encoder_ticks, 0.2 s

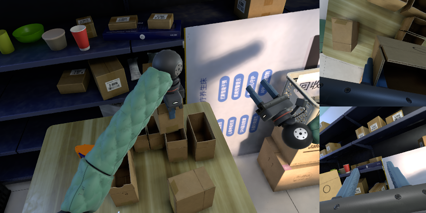R joints 98 11 -106 115 -27 -76 118, 699 285 441, 76 55 36, 60 -79 -7, 61. L joints 45 82 -21 115 95 -114 -35, 576 582 403, 0 -1 -100, 91 41 0, 2. Torso joints 646. Camera 26 492 979, 70 17 -69, 15 -99 -9
3160,2173,847,3359,1741,1185,3389,61,2558,2983,1814,3359,3133,752,1651,2,646

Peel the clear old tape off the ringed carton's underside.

3159,2171,846,3356,1732,1182,3390,61,2651,2968,1737,3354,3139,737,1679,0,645
